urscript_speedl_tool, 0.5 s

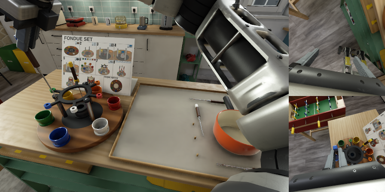R -291 99 343, -60 79 11, 18 0 98, 11. L -436 220 -34, 0 100 0, 82 0 57, 110. Base. Head -34 37. Camera 451, 0 61 80, 100 0 0

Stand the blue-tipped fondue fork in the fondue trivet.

speedl(in_tool([0.010, 0.006, 0.094, -0.01, 0.19, 0.01]), a=5) # right
rq_move(254) # right
speedl(in_tool([0.000, 0.000, 0.000, 0.00, 0.00, 0.00]), a=5) # left
rq_move(0) # left
set_base([0.000, 0.000, 0.000])
set_head([0.00, 0.00])
